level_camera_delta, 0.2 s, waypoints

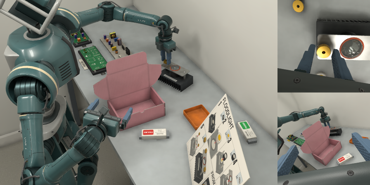R -144 874 1050, 31 12 94, 94 12 -32, 110. L 62 1158 1743, 0 100 -2, 56 -2 -83, 35. Base. Camera 1267, -4 61 79, 100 7 0

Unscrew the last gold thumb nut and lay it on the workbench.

R500500500 L500500500501604498500 B499500500
